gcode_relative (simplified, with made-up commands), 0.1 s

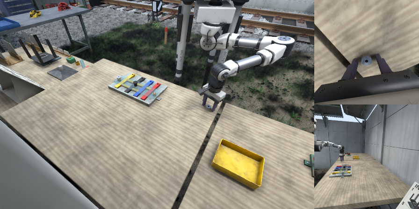R 595 -11 16, 0 0 -100, -74 -67 0, 53. Base. Camera 1218 -251 615, -72 -6 -70, -8 100 0

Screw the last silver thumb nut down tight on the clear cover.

G91 G1 X0.0 Y0.0 Z0.0 A0.0 B0.0 C0.0 S13.2
